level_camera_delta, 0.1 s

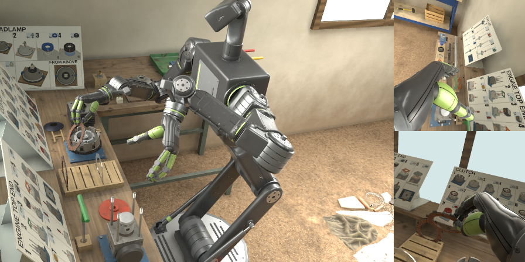R -302 984 1392, -26 70 -66, -75 -58 -32, 0, tips 15 40 124, 24 53 125, 6 53 126, -10 42 56, -22 42 51. L -44 756 933, -74 61 -29, -55 -29 78, 96, tips 15 12 123, 21 -106 124, 4 -106 125, -13 -107 122, -28 -104 102. Base. Camera 1186, 8 57 82, 99 -14 0

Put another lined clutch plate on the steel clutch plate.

R503509519494499517500t501512496i499494498m499492496r500500500l501500501 L500500500 B500500500
